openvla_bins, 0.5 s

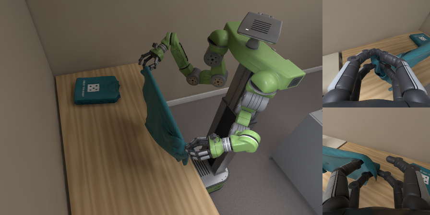R -102 -249 1330, -66 74 -15, -72 -56 41, 47, tips 18 -32 147, 18 31 147, -18 8 144, -18 -9 145. L 124 191 959, -93 21 30, 5 -74 68, 0, tips 18 3 146, 18 -6 148, -18 -5 147, -18 11 148. Base. Camera 2100, 8 -67 -74

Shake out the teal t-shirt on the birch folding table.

169 136 162 136 135 123 94 128 128 128 128 128 128 128 128 128 128 128 128 169 136 162 128 136 120 0 128 128 128 128 128 128 128 128 128 128 128 128 128 128 128
